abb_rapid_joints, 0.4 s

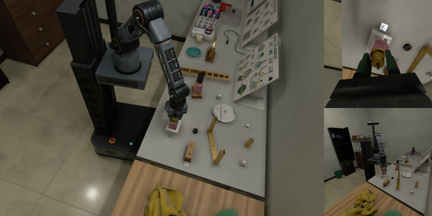R joints 43 33 110 0 37 23, 378 -292 890, 0 0 -100, 91 41 0, 37. Torso joints 520. Base. Camera 366 -922 1777, -6 60 -80, 99 16 5
MoveAbsJ [42.6,33.1,110.2,0.2,36.5,23.2], vmax, fine, tool0;
g_MoveTo 36.8;
Set_torso [520.0];
Set_base [0.0,0.0,0.0];

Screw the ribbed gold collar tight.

MoveAbsJ [42.6,33.2,110.1,0.4,36.7,-28.8], vmax, fine, tool0;
Set_base [0.1,0.0,0.0];
